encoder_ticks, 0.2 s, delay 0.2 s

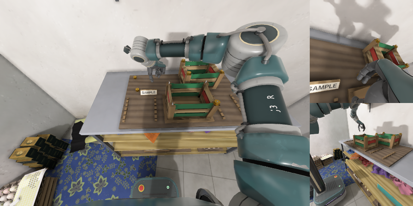R joints 108 15 -109 85 73 -89 105, 623 -33 987, -1 -1 -100, 80 -60 0, 37, tips 15 21 124, 24 73 125, 6 73 126, -10 40 66, -21 39 60. Torso joints 640. Base. Camera 131 -27 1358, 63 0 -78, -2 -100 -2
3281,2223,811,3018,2875,1037,3248,37,15,21,124,24,73,125,6,73,126,-10,40,66,-21,39,60,640,0,0,2048

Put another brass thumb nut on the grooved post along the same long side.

3208,2108,811,2847,2837,1176,3081,37,15,21,124,24,73,125,6,73,126,-10,40,66,-21,39,59,641,0,0,2048
